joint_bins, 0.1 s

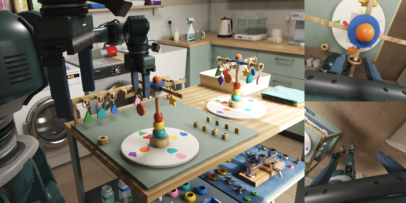R joints 123 66 -92 120 -63 107 -122, 339 -271 1237, 0 0 -100, 0 -100 0, 110. L joints 84 51 -76 120 -89 100 109, 383 189 1092, 0 0 -100, 65 -76 0, 48. Torso joints 495. Base. Camera 489 -680 1372, -8 94 -34, 100 6 -5

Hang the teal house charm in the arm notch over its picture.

128 128 128 128 128 128 128 255 128 128 128 128 128 128 128 112 128 128 128 128
